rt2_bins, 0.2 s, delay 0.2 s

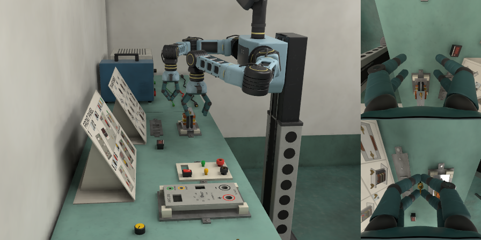R 444 -88 141, 0 0 -100, -100 5 0, 0, tips 19 -5 130, 19 6 131, -19 6 131, -19 -8 130. L 363 236 161, 0 0 -100, 100 -1 0, 55, tips 19 36 131, 19 -35 131, -19 -35 131, -19 36 131. Base. Camera 581 1778 635, -9 -95 -31, -100 10 1

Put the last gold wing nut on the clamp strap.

0 121 132 129 128 128 154 255 128 128 128 128 128 128 128 128 128 128 128 128 128 128 128 128 128 128 127 128 128 128 128 128 128 128 128 128 128 128 128 128 128 128
